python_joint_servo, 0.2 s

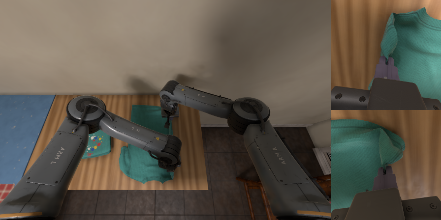R joints 73 6 -100 67 -75 -14 151, 500 -33 71, 3 -7 -100, 0 -100 7, 3. L joints 76 3 -115 112 -66 -24 16, 246 -32 76, 0 -9 -100, 0 100 -9, 3. Torso joints 646. Base. Head 0 66. Camera 220 0 816, 41 0 -91, 0 -100 0
right.servo_j([1.278, 0.107, -1.748, 1.170, -1.312, -0.244, 2.639])
right.gripper.move(0.003)
left.servo_j([1.324, 0.058, -2.007, 1.958, -1.145, -0.424, 0.275])
left.gripper.move(0.003)
torso.move(0.646)
base.move(0.000, 0.000, 0.000)
head.move(0.000, 1.150)

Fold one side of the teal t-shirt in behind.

right.gripper.move(0.000)
left.servo_j([1.323, 0.058, -2.007, 1.958, -1.144, -0.424, 0.275])
left.gripper.move(0.000)
